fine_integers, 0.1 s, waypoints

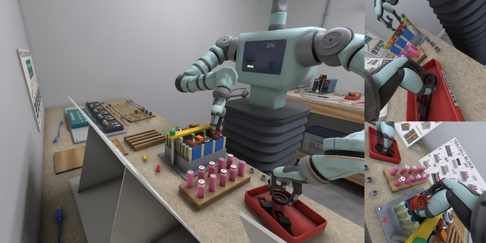R 371 51 129, 2 -1 -100, 91 41 1, 20, tips 13 17 104, 13 61 105, 5 38 53. L 390 318 31, 0 0 -100, -5 100 0, 19, tips 13 -18 105, 13 -62 105, 5 -38 53. Base. Camera 831 476 378, -55 -76 -34, -81 58 2
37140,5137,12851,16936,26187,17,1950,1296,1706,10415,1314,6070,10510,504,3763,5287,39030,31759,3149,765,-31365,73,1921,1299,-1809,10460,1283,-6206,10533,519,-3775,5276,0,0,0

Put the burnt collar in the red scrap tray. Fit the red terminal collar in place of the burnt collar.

37118,5075,12610,16943,26191,27,478,1399,3398,10018,1486,4492,10120,503,3714,5353,39011,31754,2485,737,-31397,35,422,1596,-3509,10059,1471,-4513,10133,519,-3726,5342,14,16,-6
